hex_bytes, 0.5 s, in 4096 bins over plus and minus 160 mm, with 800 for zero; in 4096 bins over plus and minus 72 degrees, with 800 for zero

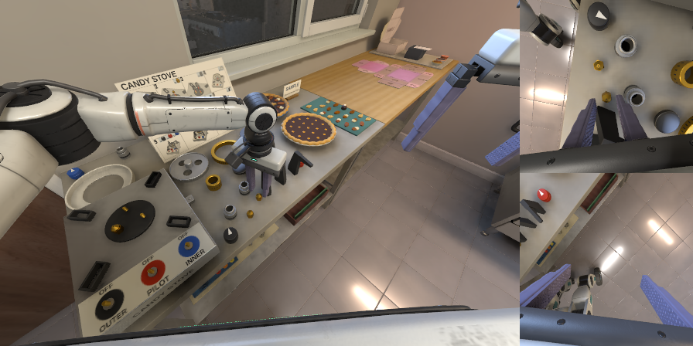R 349 210 238, 0 100 0, 96 0 -27, 128. L -3 439 313, 0 100 0, -88 0 47, 36. Base. Camera 492, 0 76 65, 100 0 0

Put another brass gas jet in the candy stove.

8008008008008008000007F680A9AD80680B81DB7C800800800
